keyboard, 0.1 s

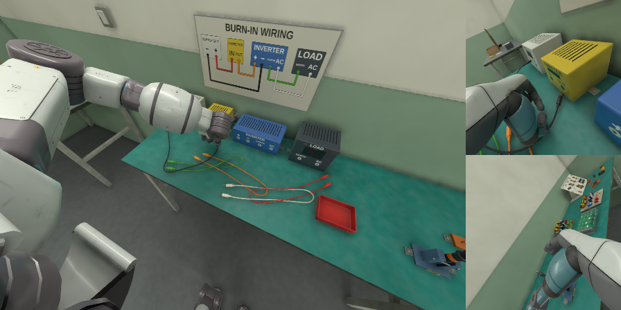R 590 321 -98, -2 19 98, 99 13 -1, 119, tips 21 -14 152, 30 130 154, 6 130 155. L -102 589 562, 11 98 14, 79 0 -62, 0, tips 24 -45 133, 27 -72 135, 8 -54 93. Base. Head 26 51. Camera 623, 0 77 63, 100 0 0

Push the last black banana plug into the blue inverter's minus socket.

L> d2 f1 w4
